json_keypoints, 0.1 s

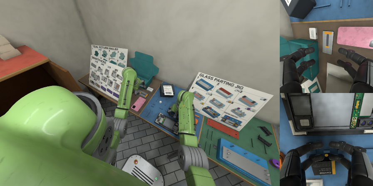R 543 -1 1, 3 0 -100, 0 100 0, 12, tips 18 -14 130, 18 14 130, -18 14 131, -18 -14 131. L 551 344 113, 44 0 -90, -90 0 -44, 59, tips 18 37 138, 18 -37 138, -18 -38 138, -18 38 138. Base. Camera 99 44 700, 54 35 -76, 54 -84 0
{"right": {"points": [539.0, -0.9, 121.3, 542.7, -16.6, 1.3, 542.6, 15.0, 1.4], "thumb": [18.4, -13.8, 130.0], "index": [18.4, 13.8, 130.3], "middle": [-18.4, 13.8, 130.8], "ring": [-18.4, -14.0, 130.6]}, "left": {"points": [499.1, 343.7, 221.1, 515.9, 343.6, 96.0, 586.8, 343.8, 130.2], "thumb": [18.4, 37.2, 137.8], "index": [18.4, -37.5, 138.3], "middle": [-18.4, -38.1, 137.8], "ring": [-18.4, 37.5, 138.2]}, "base": [0.0, 0.0, 0.000]}

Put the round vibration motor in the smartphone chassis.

{"right": {"points": [538.9, -0.8, 117.6, 542.9, -16.2, -2.4, 542.8, 15.2, -2.3], "thumb": [18.4, -13.2, 130.0], "index": [18.4, 13.3, 130.2], "middle": [-18.4, 13.3, 130.7], "ring": [-18.4, -13.5, 130.5]}, "left": {"points": [499.0, 343.7, 221.2, 515.7, 343.5, 96.0, 586.7, 343.7, 130.3], "thumb": [18.4, 37.6, 137.4], "index": [18.4, -37.5, 137.7], "middle": [-18.4, -38.0, 137.9], "ring": [-18.4, 37.4, 138.3]}}
